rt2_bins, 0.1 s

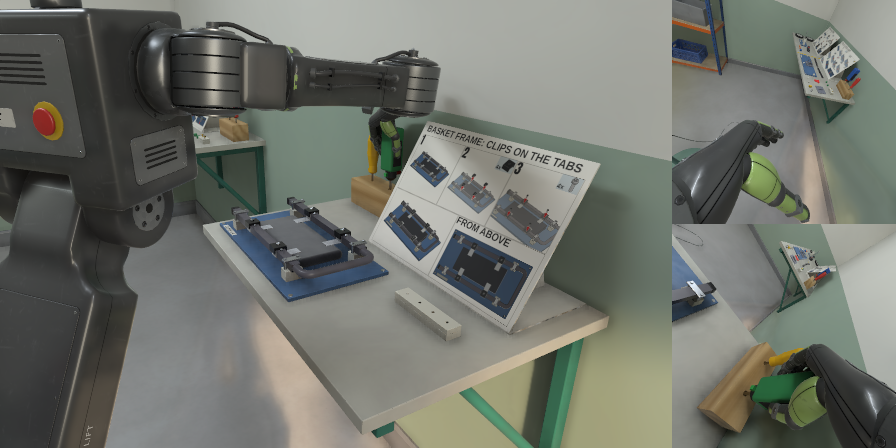R 673 -286 171, 26 -19 -95, 58 82 0, 36, tips 15 20 125, 22 70 126, 5 71 126, -12 71 121, -27 67 109. L 333 481 368, 57 -50 -65, -45 -85 27, 96, tips 15 12 123, 21 -106 124, 4 -106 125, -13 -107 122, -28 -104 102. Base. Camera -515 -598 467, 87 33 -37, 36 -93 0

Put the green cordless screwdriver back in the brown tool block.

0 128 128 128 128 128 128 200 128 126 130 128 128 128 128 128 128 128 128 128 128 128 128 128 128 128 128 128 128 0 128 128 128 128 128 128 128 128 128 128 128 128 128 128 128 128 128 128
